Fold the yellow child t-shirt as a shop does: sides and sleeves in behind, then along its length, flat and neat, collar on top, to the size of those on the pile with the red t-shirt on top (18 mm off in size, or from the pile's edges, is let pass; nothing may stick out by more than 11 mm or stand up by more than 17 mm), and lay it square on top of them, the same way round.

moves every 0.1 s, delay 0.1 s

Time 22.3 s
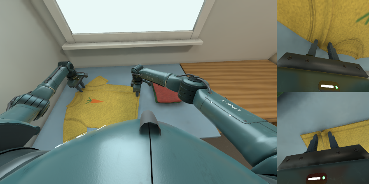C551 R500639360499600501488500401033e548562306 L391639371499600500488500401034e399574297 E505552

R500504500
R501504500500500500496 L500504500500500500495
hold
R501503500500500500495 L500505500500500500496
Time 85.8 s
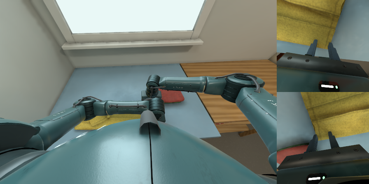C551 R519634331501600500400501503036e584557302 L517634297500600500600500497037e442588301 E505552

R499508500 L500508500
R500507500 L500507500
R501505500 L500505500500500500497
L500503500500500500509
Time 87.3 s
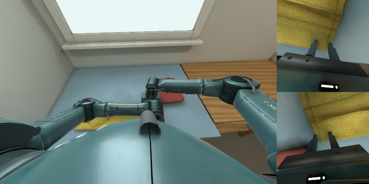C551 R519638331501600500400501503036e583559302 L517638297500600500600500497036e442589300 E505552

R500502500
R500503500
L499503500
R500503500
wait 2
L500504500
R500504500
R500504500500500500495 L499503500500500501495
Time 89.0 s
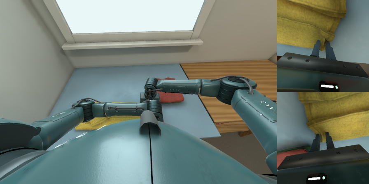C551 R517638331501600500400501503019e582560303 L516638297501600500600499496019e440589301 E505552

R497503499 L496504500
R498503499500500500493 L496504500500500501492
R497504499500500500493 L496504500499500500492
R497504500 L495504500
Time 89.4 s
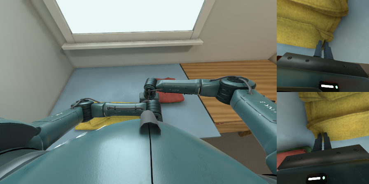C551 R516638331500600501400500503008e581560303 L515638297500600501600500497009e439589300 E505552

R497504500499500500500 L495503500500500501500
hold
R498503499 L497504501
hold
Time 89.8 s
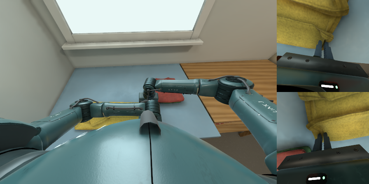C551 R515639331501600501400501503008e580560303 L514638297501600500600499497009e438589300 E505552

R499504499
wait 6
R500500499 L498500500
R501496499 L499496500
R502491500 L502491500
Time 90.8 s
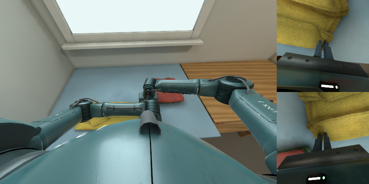C551 R515638331501600501400501503007e580560303 L514637297500600500600500497009e438589300 E505552

R503487500500500501495 L504487500
R504484500 L505485500
R505483500499500500500 L505484500
R506482500 L507482500
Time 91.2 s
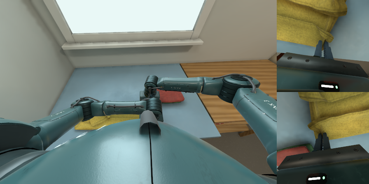C551 R516634331500600500400500503004e583558303 L515634297500600500600500497009e440588301 E505552

R508481500500500499500 L508480500499500499500e509489510
R509479500500500499500 L509478500e509482516
R510478500500500498500 L510478500500500499500e509479518
R510476500 L510477499500500499500e510478516
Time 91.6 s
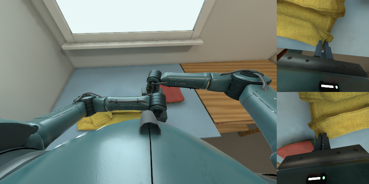C551 R519625331501600500400501503004e586553303 L518624297501600500600499497009e444584305 E505552

R510475499500500498500 L510476500500500498500e509477516
R511474500500500497500 L510474500500500497500e508475516
R510474500499500497500 L510474500500500497500e507475515
R510472500499500496500 L510472500499500496500e506474513
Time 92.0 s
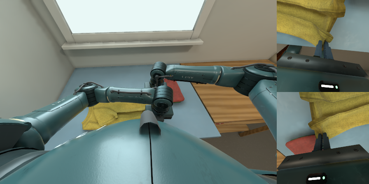C551 R523616330503600500400503503004e590547302 L522616297503600500600497497008e448574312 E505552

R511472499500500495500 L511472499499500495500e505480509
R510471500500500495500 L510471500500500495500e505479509
R509471500500500495500 L509471500500500496500e504478509
R508471500500500495500 L508471500500500496500e503479508
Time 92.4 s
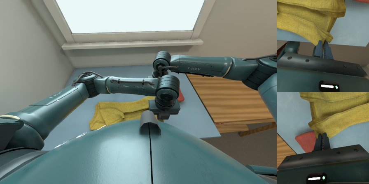C551 R528603330509600500400509503004e591540302 L526602297509600499600491497008e450565317 E505552

R507472500500500495500 L507472500500500495500
R505473499499500495500 L504473500500500495500
R503473500499500495500 L503473500500500495500
R502474500500500494500 L502474500500500494500
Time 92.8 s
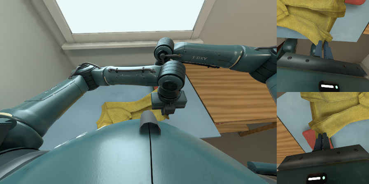C551 R531593330515599499401515503004e591534303 L529592297515599499599485497008e451558319 E505552

R501475500500500494500e490476503 L502475500500500494500
R501477500500500494500e489471502 L501477500500500494500
R501478500500500494500e490469500 L501478500500500495500e496486504
R501480500500500495500e490472499 L501480500500500495500e493479506
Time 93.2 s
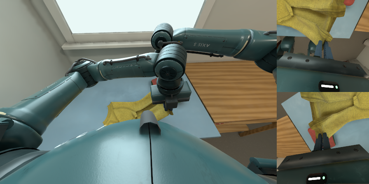C551 R531582330523597499403523503004e588524304 L530581296523597499597477497008e450555320 E505552

R501481500500500495500e491473498 L501481501500500496500e493482505
R501483500500500496500e490477498 L500483500500500496500
R500485500500500496500e493481497 L500485500500500496500
R500488500500500497500e492485498 L501488500500500497500
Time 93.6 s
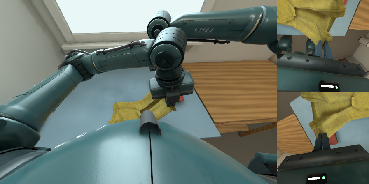C551 R532573330531595499405531503004e584513303 L530572297530595499595470497008e448548322 E505552

R500490500500500497500e495486497 L501490500500500498500
R501494500 L500494500
hold
hold
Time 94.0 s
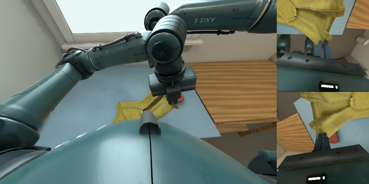C551 R532568330534594499406534503004e581508302 L530568296533594499594467497008e448547322 E505552

hold
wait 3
R499503500 L500503500
R498506500 L499507500500500499500
R497509500 L498509500
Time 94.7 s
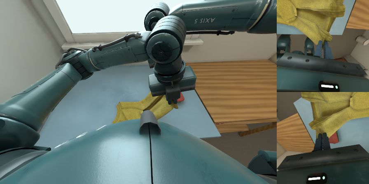C551 R532569330534594499406534503004e581508302 L530569297533594499594467497008e447547322 E505552

R497510501 L497510500
R497511501500500499500 L497511500500500499500
R496512501 L497513500
R495513500 L495513501500500499500
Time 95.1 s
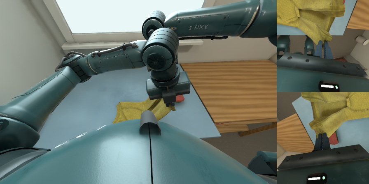C551 R530573331535594499406535503004e580510304 L529573297535594499594465497008e445550322 E505552

R494514500500499499500 L494514501
R493515501 L493515501499500499500
R492515501500500499500 L493515501499500499500
R491515501 L492515500500500498500
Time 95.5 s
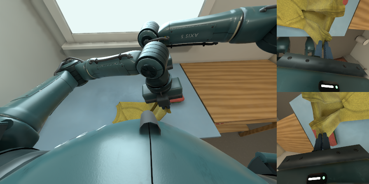C551 R528579331536593499407536502004e577513305 L526579297536593498593464497008e441554321 E505552

R491515501500500499500 L491515500
R489516502 L489516501500500500500
R487515502501500501500 L488515501500500501500
R485515501501500503500 L486514501500500503500
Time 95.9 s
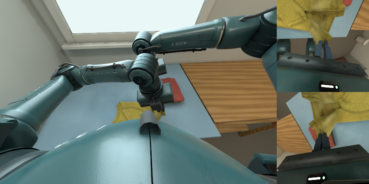C551 R524585331537593499407537503004e572516308 L523585297537593498593463497008e435559319 E505552

R483514500500500504500 L483514500500500504500
R480514500500500504500 L480514500500500504500
R479513500500500504500 L479514500500500504500
R478514500500500504500 L478513500500500504500
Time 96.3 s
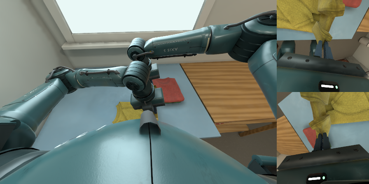C551 R516592332532595499405532503004e568520309 L515591298532595499595468497008e428561317 E505552

R478514500500500504500 L478514500500500504500
R479515500 L479515500
R480515500 L480515500
R480515500500500501500 L480514500500500501500
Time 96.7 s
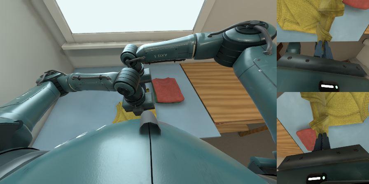C551 R508598332528596499404528503004e562525311 L506597298528596499596472497008e420563315 E505552

R480515500 L480515500
R481515500 L481515500
R481515500 L481515500
R481515500 L481515501
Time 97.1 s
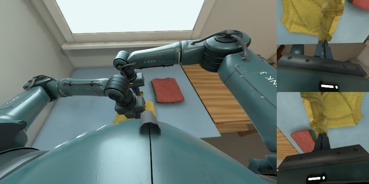C551 R500603332527596499404527503004e554530311 L499603298528596499596472497008e411565310 E505552

R482516500 L482515500e478499487
R483516500 L483516500
R484516500 L485516500
R485516500 L486516500
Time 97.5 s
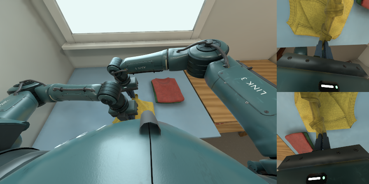C551 R492611332527596499404527503004e545535311 L491610298528596499596472497008e402565305 E505552

R486516500 L486515501
R487515501 L486515500
R488515500 L487515500
R488514500 L488515500
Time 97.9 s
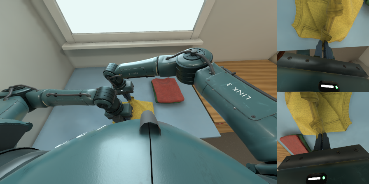C551 R486617333527596499404527503004e538540309 L485617299528596499596472497008e395566299 E505552

R489514500 L489514501
R490513501 L490512500
R490512500 L491511500
R491511500 L491511500
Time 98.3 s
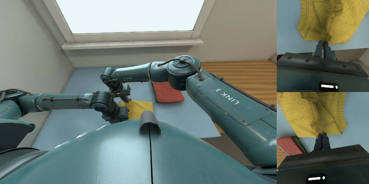C551 R482623333527596499404527503004e533544307 L481622299528596499596472497008e391566295 E505552

R492510500 L492511500
R493509500 L493509500
R493508500e493511495 L494508500
R494507500e495517495 L494507500
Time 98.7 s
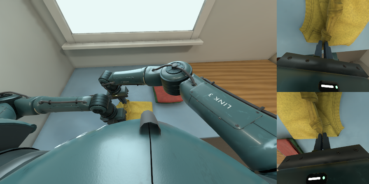C551 R479627333527596499404527503004e528547305 L478626299528596499596472497008e388566292 E505552

R495506500e498520494 L495506500
Re500514496 L497503501
hold
L500501500
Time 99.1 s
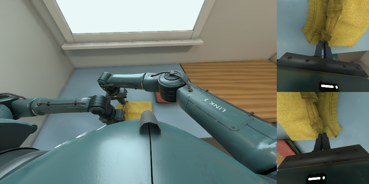C551 R477629333527596499404527503004e527554303 L476628299528596499596472497008e386566290 E505552

R500501500
hold
hold
R499502500e499506498 L499502500
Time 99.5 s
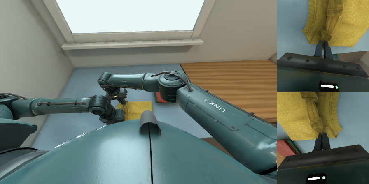C551 R477629333527596500404527503004e527554303 L476629299528596499596472497008e387566290 E505552

R498504500500501500500e499513495 L498503500
R498505499500501501500 L498504500
R499504500 L499504499500500501500
R500502500500500501500
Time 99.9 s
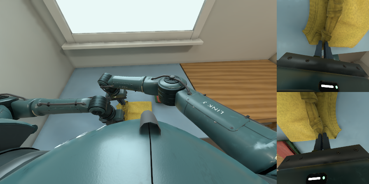C551 R476631333527596499404527503004e527558302 L476630299527596499596473497008e386566290 E505552

R500501500 L500501500500500501500
hold
hold
hold
R499499500500500501522 L498499500500500501518
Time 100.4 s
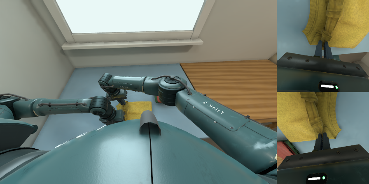C551 R476631333526597499404526503004e527558302 L475630299526596499596474497008e387567290 E505552

R498498500500500502500 L497498500500500502500
R498499500500500502500 L498499500500500502500
R499499500500500501512 L500499500500500501512
R501499500 L501499500
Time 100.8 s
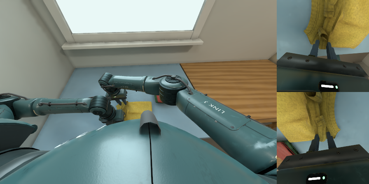C551 R476631333524597499403524503029e528558302 L475630299524597499597476497029e387566290 E505552

R502497500500500501504 L502497500500500500504
R501495500500500502500 L501495500500500502500
R500493501500500504505 L500493500500500504505
R499492501500500506500 L500492500500500506500
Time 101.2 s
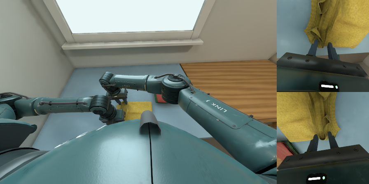C551 R476629333522598499403522503037e530557303 L475628299522597499597478497037e388566291 E505552

R500492501500500506513 L499492500500500507512
R500493500500500507500 L500493500500500507500
R501494499500500507519 L501494500500500507519
R503495500500500507500 L503495500500500507500
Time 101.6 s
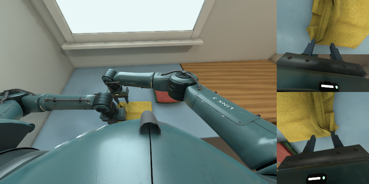C551 R476626333513599499401513503055e536556306 L475625299513599499599487497054e392567295 E505552

R504495500500500506518 L504496500500500507519
R505496500500500506500 L504497500500500506500e516499514
R505497500500500506510 L504498500500500505510e515499512
R505499500500500504500 L505498500500500504500
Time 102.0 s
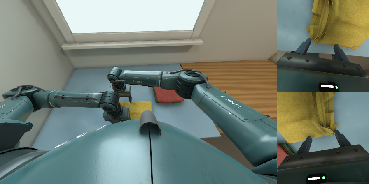C551 R477624333505600500400505503077e544556307 L476624299505600500600495497078e398567301 E505552

R504500500500500503500 L504499500500500503500
L502500500
L501500500500500501500
hold
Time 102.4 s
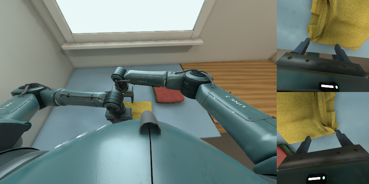C551 R479624333500600500400500503084e548557308 L478623299500600500600500497084e402568303 E505552

hold
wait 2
R502497501
R504493501 L500498500
R507490502 L500497500
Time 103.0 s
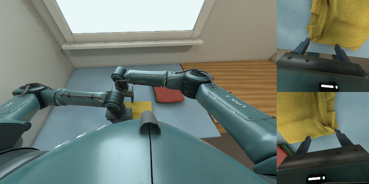C551 R480623333500600500400500503084e549557308 L478623299500600500600500497084e403568304 E505552

R509489502500500500497 L499496501500500500497
R511487501 L499497502500500500497
R512486501 L499497502
R514486500500499500500 L499497502
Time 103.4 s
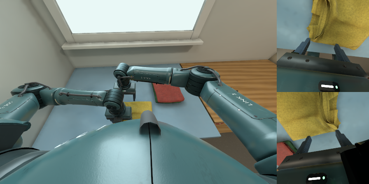C551 R483618333500600500400500503081e553555309 L478622299500600500600500497081e402567304 E505552

R516486499500498500495 L499497503
R518486498500497500500 L499498505
R520487498500496500497 L499499507501501500494
R522487497500495500500 L497500513
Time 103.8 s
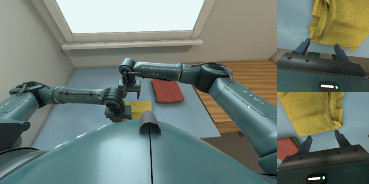C551 R489613333500600500400500501076e560552309 L477621300500600500600500497081e402566304 E505552

R523487497499494500497 L496501519500500500496
R524487497500494499500 L495501524
R526487496500495499500 L494502526500500500496
R527488495500495500500 L494502523
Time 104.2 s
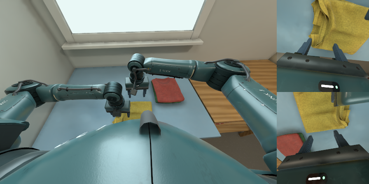C551 R500607331500600500400500492070e570548309 L476621309500600500600500496068e401565304 E505552

R527490496499495500495 L496503518
R527491496500495500500 L498503512
R526492495500495500500 L499504506500500500497
R525493495500495500500 L499505502
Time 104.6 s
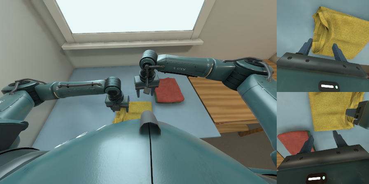C551 R511603329500600500401500485065e581546306 L474622316500600500600500496064e400564304 E505552

R524494495500496500496 L499506500
R521496496500497499500 L499506500
R519497496500497499500 L500506500
R516498497499497500500 L500506500
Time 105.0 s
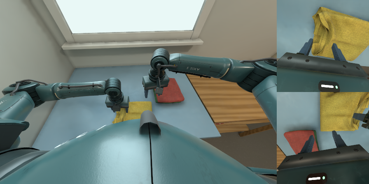C551 R520601327500600500402500479061e590544303 L474625316500600500600500496064e399564303 E505552

R513498497499498500500 L501504500500500499497
R508499498 L500502500500500500497
L500500501500500500500
L500500500
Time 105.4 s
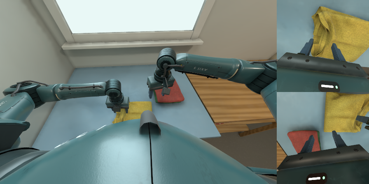C551 R525600326500600499403500477061e595544300 L474626316500600500600500496061e400565303 E505552

hold
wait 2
L501501500
L503503500500500500493
L504504500
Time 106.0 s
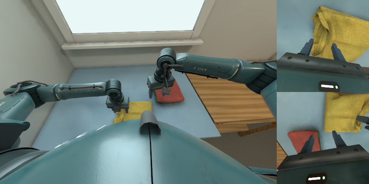C551 R525600326500600499403500477061e595544300 L474626316500600500600500496061e400565303 E505552

L504505499500500500488
L504507499
L503508500500499500500
L502508500
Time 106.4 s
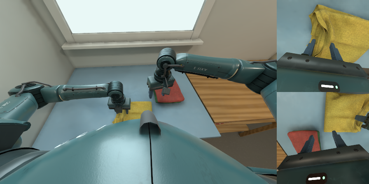C551 R525600326500600499403500477061e595544300 L476628316500600500600500496049e401567303 E505552

L501508500
L500508500
L500507500500500500497
L500506500
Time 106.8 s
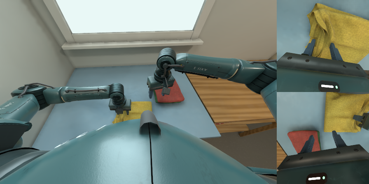C551 R525600326500600499403500477061e595544300 L476632316500600500600500497049e402568303 E505552

L500504500
L500502500
L500501500
hold
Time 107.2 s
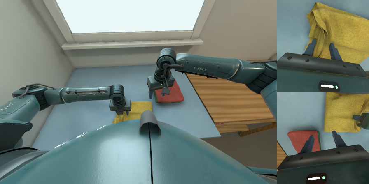C551 R525600326500600499403500477061e595544300 L476634316500600500600500497046e402569303 E505552

hold
L499500500500500500496
L498500500500501500492
L497500500
L497500500500500500496
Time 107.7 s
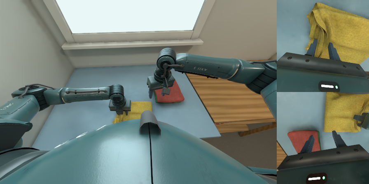C551 R525600326500600499403500477061e595544300 L476634316500600500600500496038e402569303 E505552

L498500500
L498500500500500500496
L498500500
L498500500500500500496
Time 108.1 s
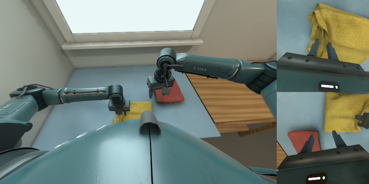C551 R525600326500600499403500477061e595544300 L475634316500600500600500497030e401569302 E505552

L498500500
L497500500500500500495
L497500500
L497500500500500500496e498496501
